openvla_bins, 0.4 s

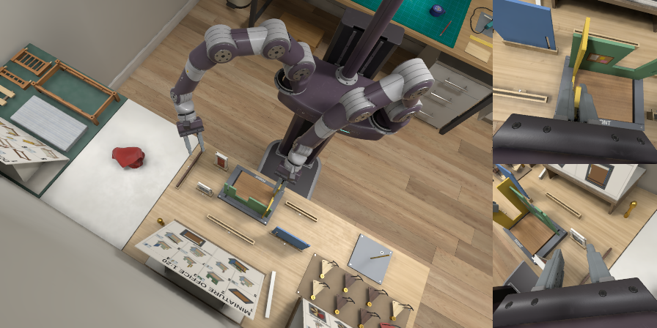R -199 -57 1206, 17 89 43, -93 29 -22, 40. L 130 111 1263, -38 79 49, -87 -48 11, 10. Base. Camera 1329, 9 -37 -92

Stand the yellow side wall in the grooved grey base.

128 128 128 128 128 128 108 127 131 134 128 128 128 0 128 128 128
